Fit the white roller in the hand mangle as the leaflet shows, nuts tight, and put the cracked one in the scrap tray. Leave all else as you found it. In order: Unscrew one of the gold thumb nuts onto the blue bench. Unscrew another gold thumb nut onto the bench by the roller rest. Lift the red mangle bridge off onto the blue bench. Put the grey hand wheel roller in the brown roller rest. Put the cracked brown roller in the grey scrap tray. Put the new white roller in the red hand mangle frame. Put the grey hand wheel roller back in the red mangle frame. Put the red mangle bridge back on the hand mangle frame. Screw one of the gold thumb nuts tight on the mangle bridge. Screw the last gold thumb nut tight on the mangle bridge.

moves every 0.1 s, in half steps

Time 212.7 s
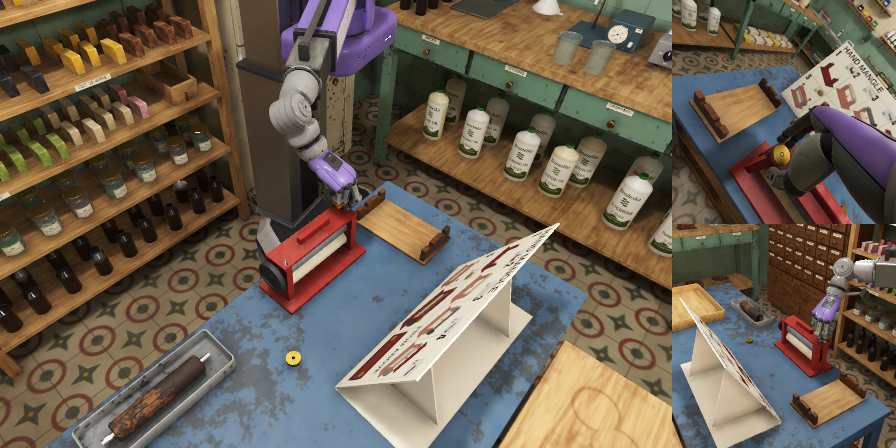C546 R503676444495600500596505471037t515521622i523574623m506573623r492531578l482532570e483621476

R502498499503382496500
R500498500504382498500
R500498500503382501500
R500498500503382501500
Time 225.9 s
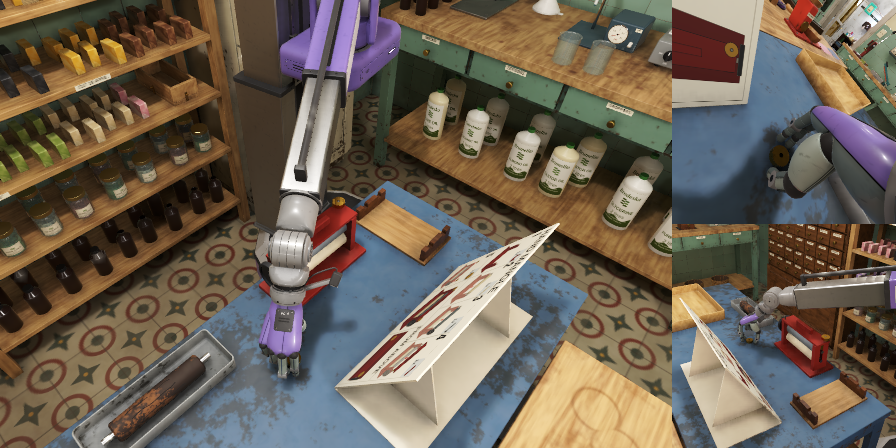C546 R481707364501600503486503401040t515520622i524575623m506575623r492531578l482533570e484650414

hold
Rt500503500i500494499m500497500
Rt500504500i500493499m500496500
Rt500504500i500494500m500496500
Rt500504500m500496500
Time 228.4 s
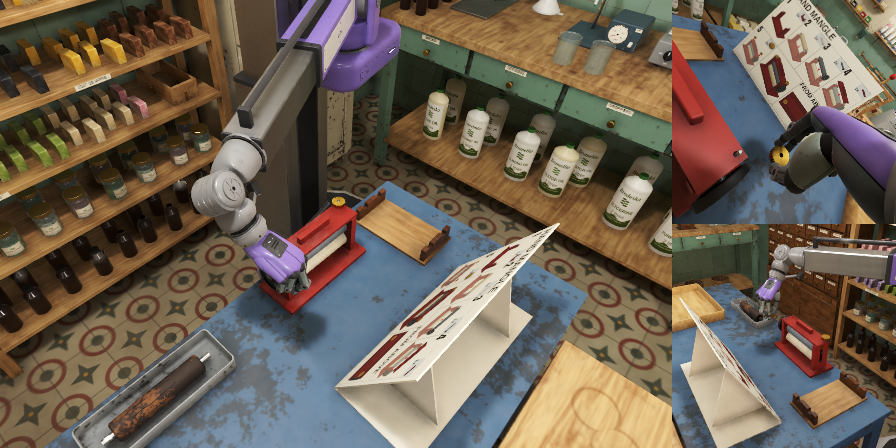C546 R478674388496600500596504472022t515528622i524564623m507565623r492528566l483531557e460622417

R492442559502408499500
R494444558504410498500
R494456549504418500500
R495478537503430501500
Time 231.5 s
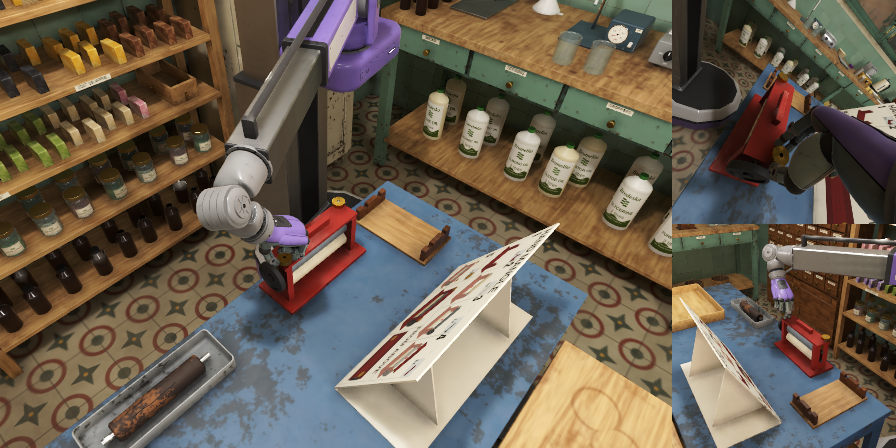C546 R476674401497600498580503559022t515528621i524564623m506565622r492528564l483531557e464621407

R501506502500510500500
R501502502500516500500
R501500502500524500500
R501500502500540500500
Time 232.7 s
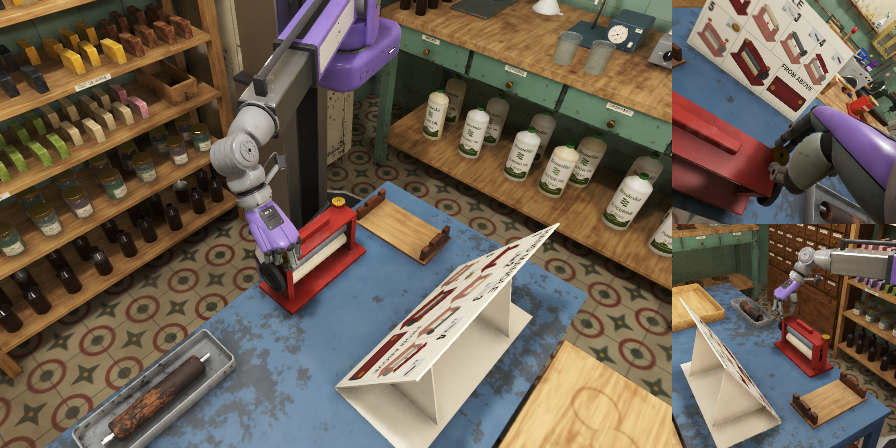C546 R476675401498600504559504419022t516528621i524564623m506565622r492528564l483531557e464621441

R499500503496610502500
R501500502496610502500t501514496m500494498
R501500502498608501500
R501500502499608503500
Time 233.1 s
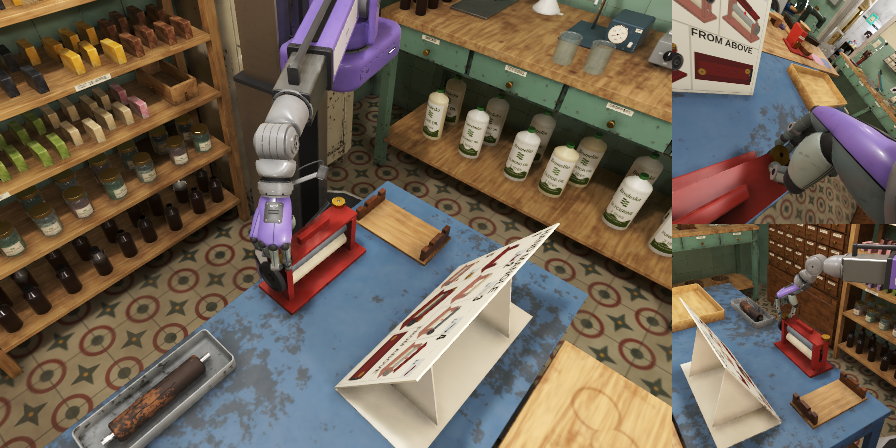C546 R476675401502600504482504402022t516528621i524565623m506565622r492528564l483531557e479621451

R501500502499608503500
R501500502499608503500
R501500502501610502500
R501500502501610502500
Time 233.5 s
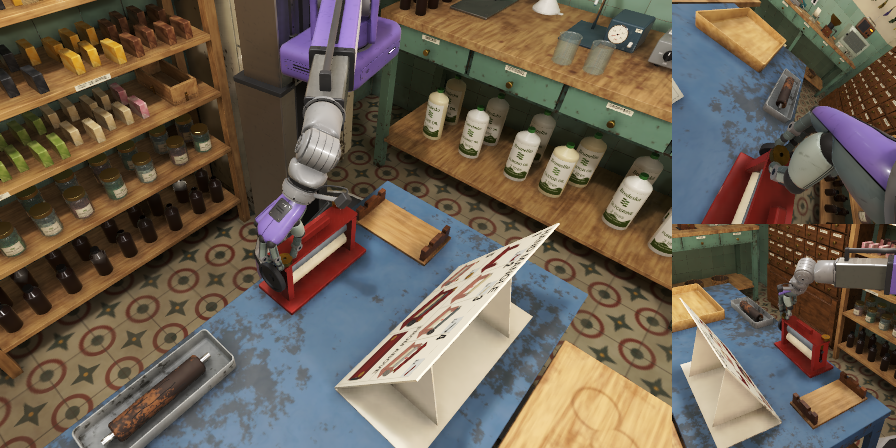C546 R476675401504600501417504444022t516528621i524565623m506565622r492528564l483531557e495621446

R499500503502610504500
R499500503504610503500
R501500502503610501500
R501500502503610501500
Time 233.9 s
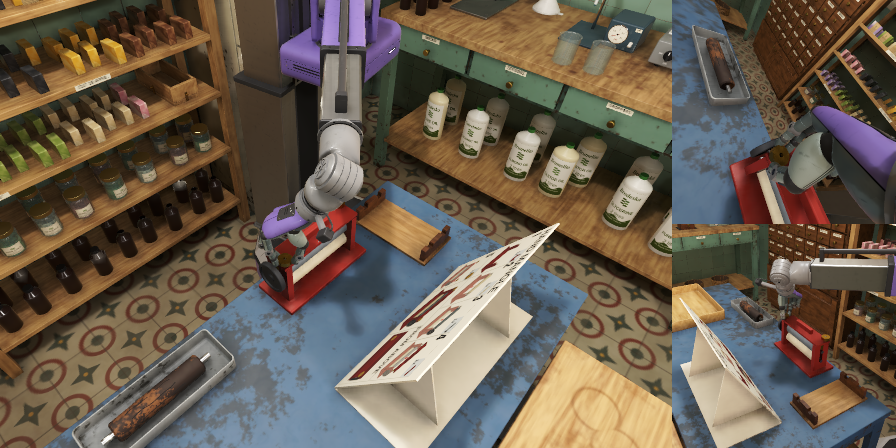C546 R475675401504600498402504520022t516528622i524565623m506565622r492528564l483531557e502621428

R501500502502610499500
R501498502502608499500
R501498502504600498500
R501498502504562498500
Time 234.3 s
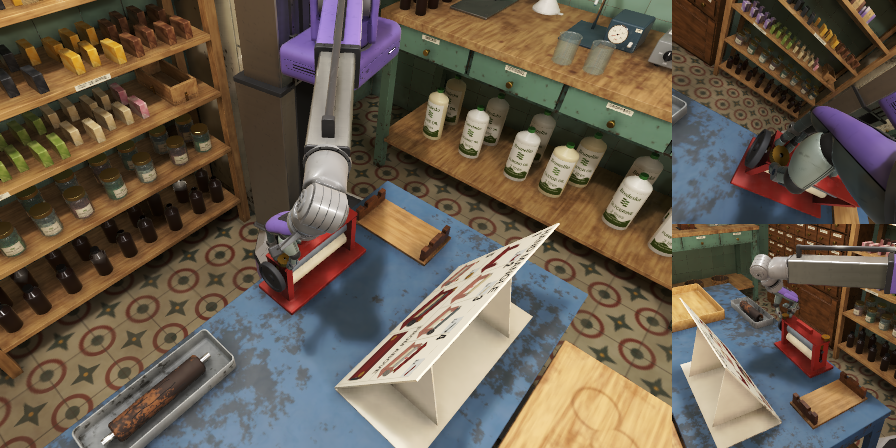C546 R475675401502600496441504581022t515528622i524564623m506565622r492528564l483531557e497621409

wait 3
Rt500507498i499496499m500497499r500500499
Rt499500500i501500500m500499500r500499500
Rt500499500i500501500m500501500r499500500
R501500502m500501500r500500499
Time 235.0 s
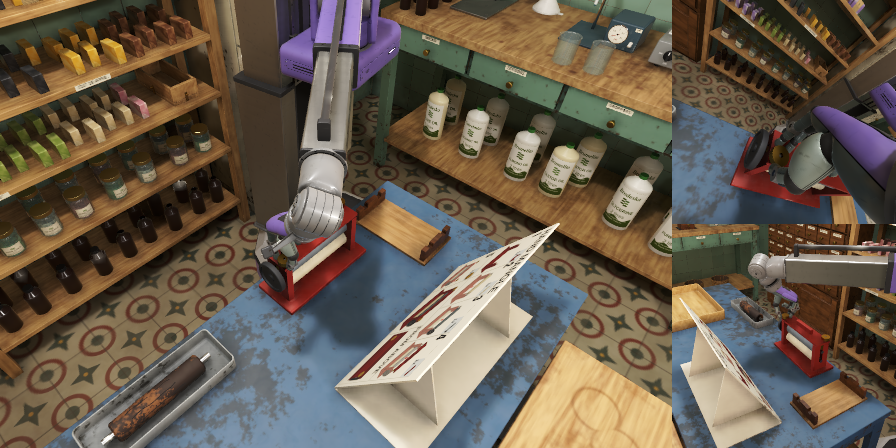C546 R475675401502600497444504583025t515526622i525565623m506566623r492528565l483531557e495622407

R501500502500494500500t500499500i499501500m500501500r500501500
R501498502500482500500i500501500m500502500
R501498502498444501500t500495500i500506500m500505500l500500501
R501498502498406501500t500495500i500507500m500506500r500500504l500500502
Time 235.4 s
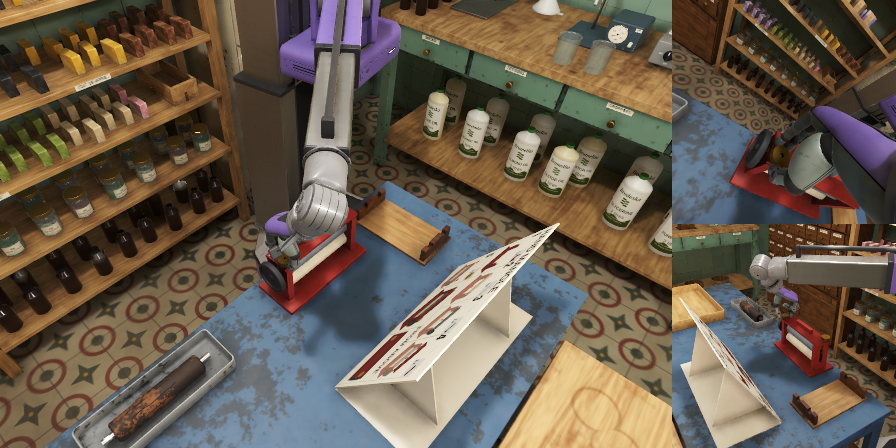C546 R475675401503600497429504571029t515524622i524568623m506568623r492529565l483531557e498622410

R503498501499388503500t500497500r499502509l500500508
R501498502499386503500l500500506
R501498502498384501500m500501500r499502508l499502510
R501498502498384501500r500501503
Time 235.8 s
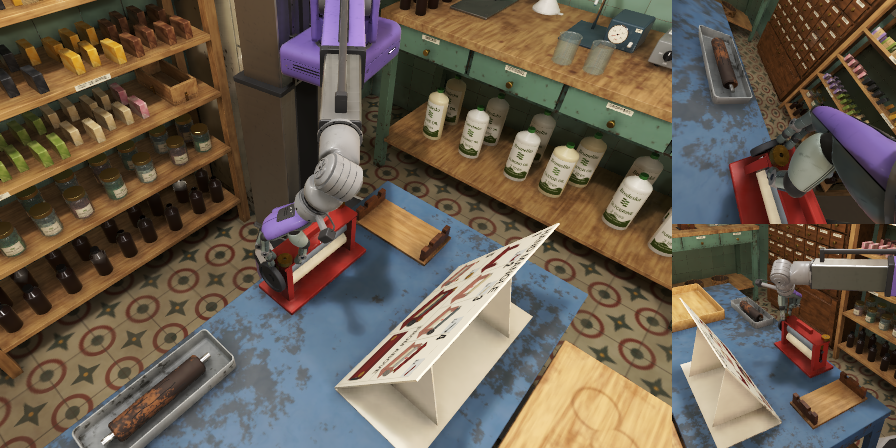C546 R475675401504600500400504496037t515521622i524573623m506573623r491530574l482531564e502621430

R503498501498384501500r500501503l500501503
R502498504498386501500r500501502l500501502
R502498504497384499500
R501498502497384499500
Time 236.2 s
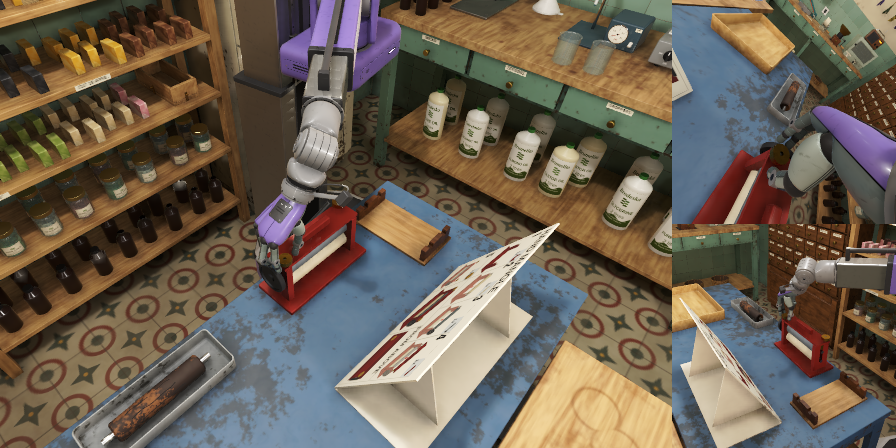C546 R476675401502600504438505422037t515521622i524573623m506573623r491532578l482532569e492621448

R498498501497386499500l500500501
R498496501497390499500l500500501
R500496500496388497500
R500498500498386496500l500500501
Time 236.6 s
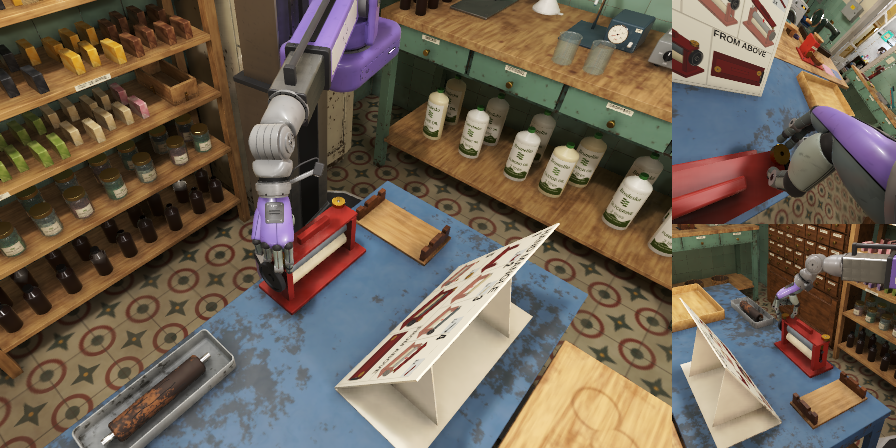C546 R476675401498600504516504401037t515521622i524573623m506573623r491532578l482532570e475621450

R500498500499386498500
R500498500499382498500
R500498500501382497500
R500498500501384497500
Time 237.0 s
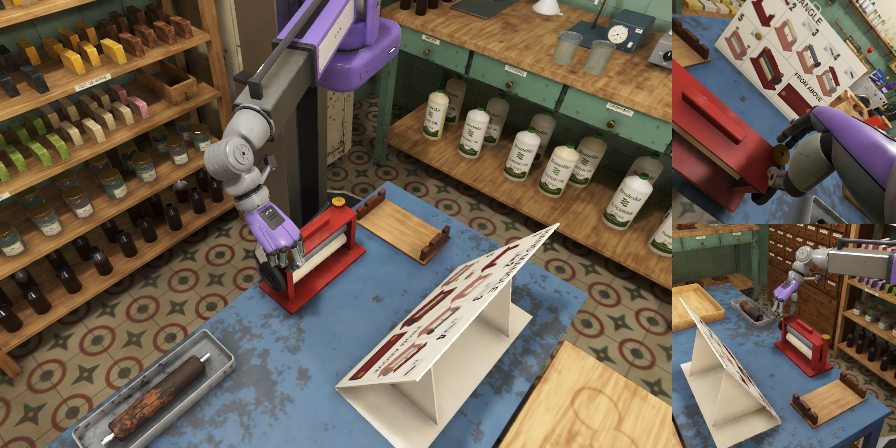C546 R476675401495600501585505447037t515521622i524573623m506573623r491532578l482532570e461621435

R501498502501386497500
R503498501504384498500
R502498499504384498500
R502498499502388499500
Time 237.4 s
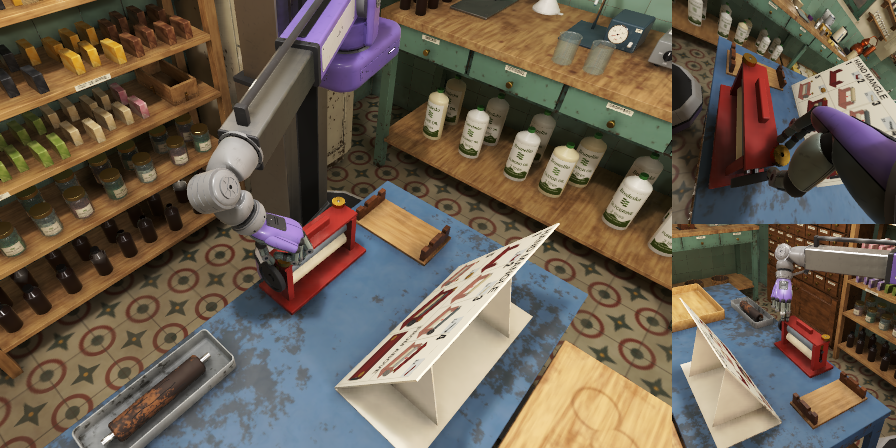C546 R476675401496600498596504529037t515521622i524573623m506573623r491532578l482532570e459622415

R500496500502426499500
R503496501503470501500
hold
R501498502
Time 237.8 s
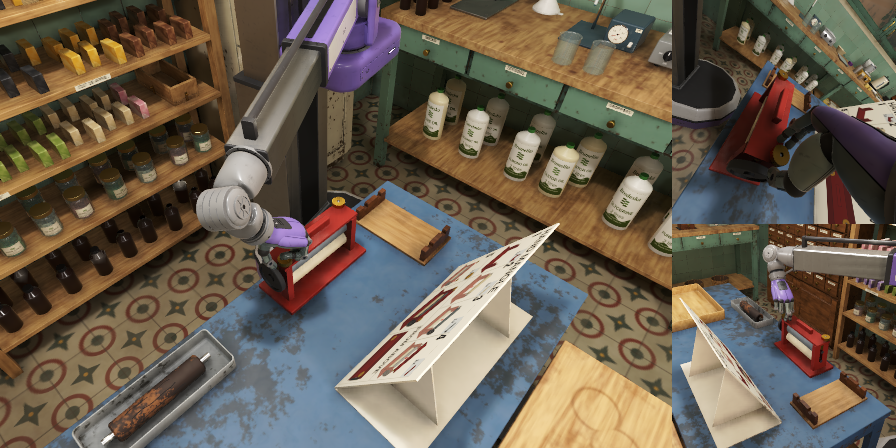C546 R476675401497600497581504558037t515521622i524573623m506573623r491532578l482532570e463622407

Rt500501500i500498500m500499500
Rt500505500i500495500m500496500
Ri500495500
Rt500505500i500495500m500496500
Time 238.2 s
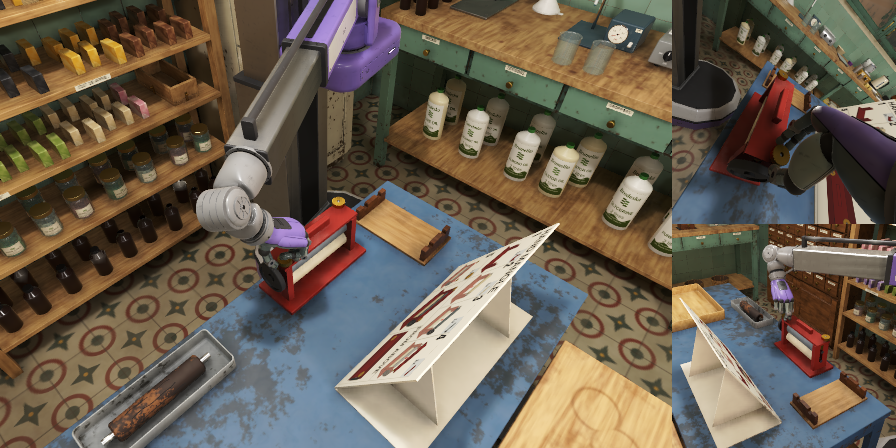C546 R476675401497600498581504558028t515526622i524568623m506569623r491532578l482532570e463622407

R501498502502502499500t500504500i500495500m500496500
Rt500504500i500495500m500496500
R501498502500502500500t500499500i500494499m500496500
R501498502498504501500t500504498i499497499m500498499
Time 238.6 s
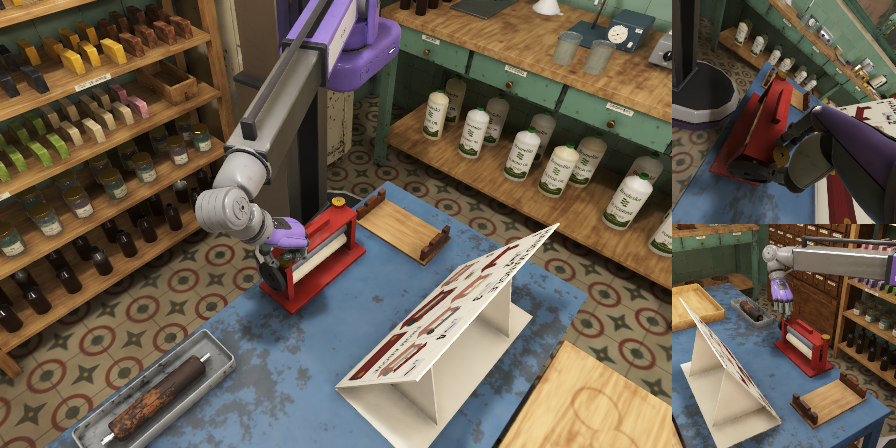C546 R476675401497600498582503557025t515526622i524565623m506567623r491532578l482532570e463622407

R501498502500508500500t501515495i499492498m500494497r500499496l501500498
R500498500500520500500t503525491i498488497m500490496l502499496
R500498500500534500500t504527490i498486497m500488496r500499496
R501498502498564501500i497485496m500488495r500499496l502499496
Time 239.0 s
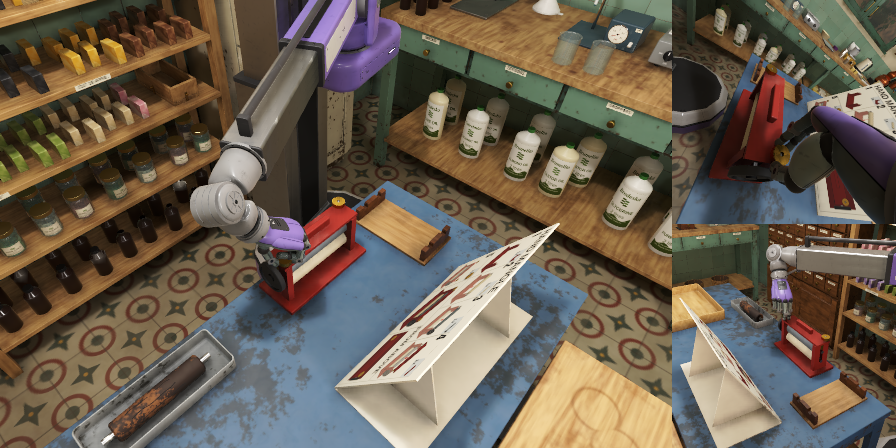C546 R475675401497600499592503539021t515530621i524565623m506567623r492531575l483531566e461622410

R503498501498592501500m499487495r500499496l501499496
R501498502500608500500r500499496
R501498502500610500500r500499496l501500496
R501498502498612501500r500499496l501500496
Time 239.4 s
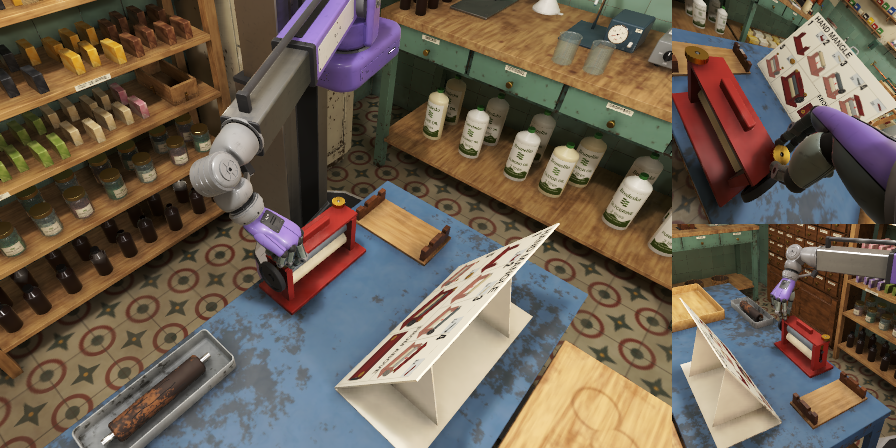C546 R476675401497600503593504463021t515529622i524565623m505566622r492529570l483531561e458622427

R501498502496612502500
R500498500498614501500r500499496l500500497
R500498500498612501500
R499498503497612504500t502525490m501489496r500500496
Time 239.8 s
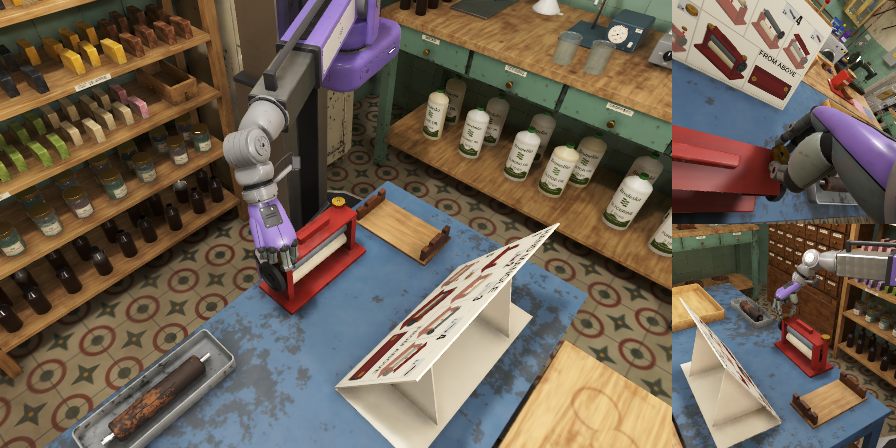C546 R476675401499600505535505406021t516529622i524565623m505565622r492528567l483531558e468621446

R499498503497610504500
R501498502499608503500
R501498502499610503500r500500497
R501498502499610503500
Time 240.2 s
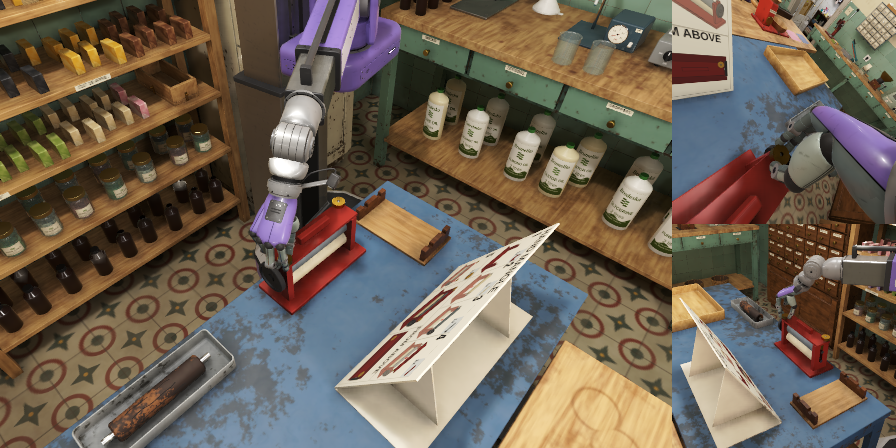C546 R476675401503600503456504410021t515530622i524565623m506566623r492529565l483531557e485621451

R499498503501612502500
R498498501501612502500
R499498503502612504500
R499498503502612504500
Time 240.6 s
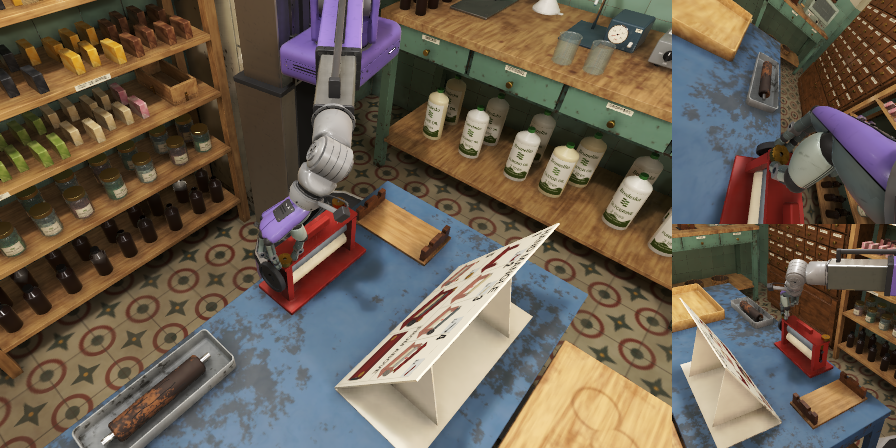C546 R476675401504600500404504471021t515529622i524565623m507566623r492529564l483531557e499621440

R499498503503612501500
R499498503503610501500
R499498503503612501500
R499498503502612499500
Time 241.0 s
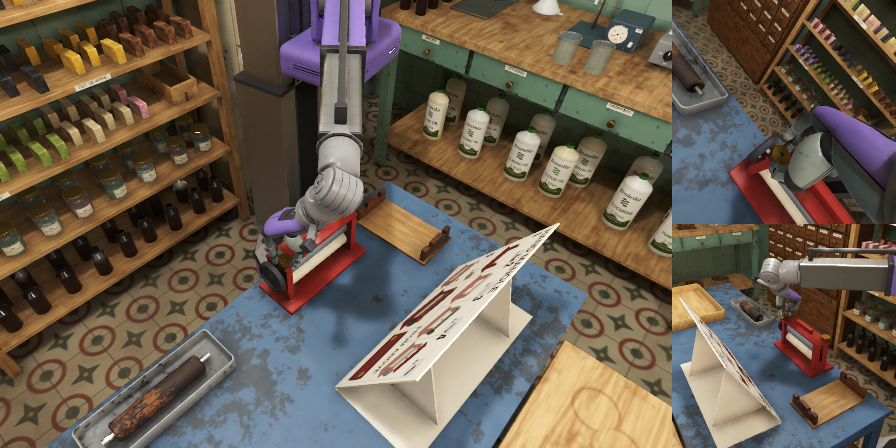C546 R476675401502600497414504551021t515529622i524565623m506566622r492529564l483531557e502622419

R499498503502608499500
R499496503504570498500
R499496503504526498500
hold
